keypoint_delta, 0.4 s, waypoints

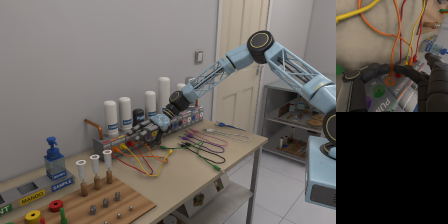R -114 561 1143, -62 68 -39, -47 -72 -51, 7, tips 0 -17 157, 30 94 176, 0 13 159, -30 94 176. Base. Camera 1415, 0 33 95, 100 0 0

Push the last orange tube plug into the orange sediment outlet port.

R499502500496494498503504504t500514492i500492503m500475484r500492503 B500500500
